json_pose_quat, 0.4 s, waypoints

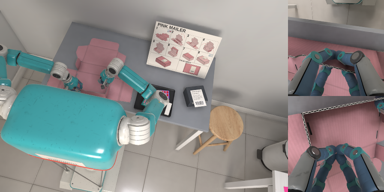R 377 -21 105, -1 38 -93, 80 56 22, 2, tips 0 -8 123, 9 0 124, 0 8 123, -9 0 124. L 312 116 57, 1 -32 -95, -72 66 -23, 1, tips 0 5 122, 6 0 122, 0 -9 122, -10 0 120. Base. Camera -205 -261 1256, 43 -2 -90, 18 -98 10
{"right": {"position": [0.377, -0.021, 0.105], "rotation": [0.091, -0.436, -0.879, -0.169], "gripper": 0.002, "thumb": [0.000, -0.008, 0.123], "index": [0.009, 0.000, 0.124], "middle": [0.000, 0.008, 0.123], "ring": [-0.009, 0.000, 0.124]}, "left": {"position": [0.312, 0.116, 0.057], "rotation": [0.060, 0.386, -0.908, 0.150], "gripper": 0.001, "thumb": [0.000, 0.005, 0.122], "index": [0.006, 0.000, 0.122], "middle": [0.000, -0.009, 0.122], "ring": [-0.010, 0.000, 0.120]}, "base": [0.000, 0.000, 0.000]}

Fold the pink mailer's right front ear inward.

{"right": {"position": [0.432, -0.071, 0.102], "rotation": [0.193, -0.632, -0.723, -0.199], "gripper": 0.051, "thumb": [0.000, -0.033, 0.123], "index": [0.034, 0.000, 0.124], "middle": [0.000, 0.033, 0.123], "ring": [-0.033, 0.000, 0.124]}, "left": {"position": [0.311, 0.117, 0.049], "rotation": [0.065, 0.389, -0.908, 0.143], "gripper": 0.000, "thumb": [0.000, -0.015, 0.107], "index": [-0.023, 0.000, 0.098], "middle": [0.000, 0.018, 0.101], "ring": [0.014, 0.000, 0.103]}}
